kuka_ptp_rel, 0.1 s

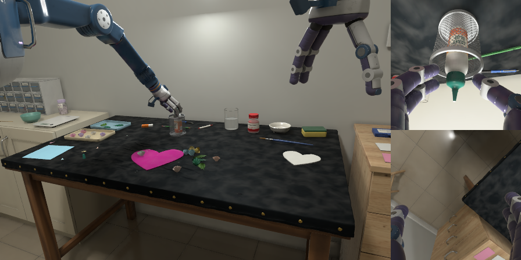R joints 129 0 67 0 -62 -90, 660 -225 357, 0 0 -100, 0 100 0, 126, tips 0 -75 146, 12 74 147, -12 74 147. L joints 93 44 46 49 -19 -158, 640 656 124, 56 17 -81, -33 95 -2, 44, tips 0 31 145, 12 -30 146, -12 -30 146. Torso joints 828. Camera 288 -565 425, 33 89 -30, 93 -36 -5

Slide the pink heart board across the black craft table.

R: PTP_REL {A1 0.03, A2 0.01, A3 0.05, A4 0.00, A5 0.02, A6 -0.01}
L: PTP_REL {A1 0.95, A2 0.27, A3 0.84, A4 -0.85, A5 0.32, A6 0.21}
L: GRIP(65.6)
L: SET_thumb({thumb_x 0.0, thumb_y 12.0, thumb_z 0.0})
L: SET_index({index_x 0.0, index_y -12.0, index_z 0.0})
L: SET_middle({middle_x 0.0, middle_y -12.0, middle_z 0.0})
